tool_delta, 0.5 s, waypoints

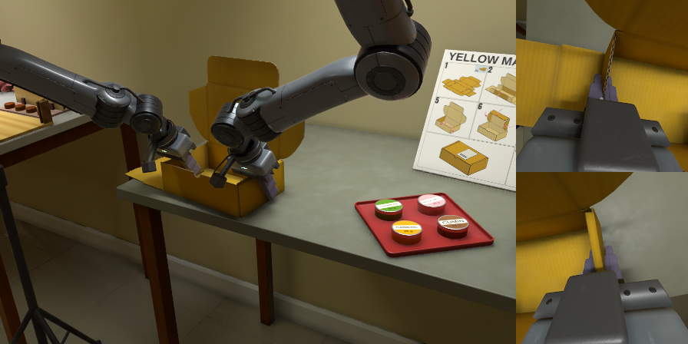R -4 509 1041, 30 88 37, 78 0 -63, 14. L -189 510 1186, 35 83 43, 79 -1 -62, 6. Base. Camera 532, -2 41 91, 100 5 0

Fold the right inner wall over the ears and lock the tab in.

R499500510500512500497 L498500501500501500512 B500500500
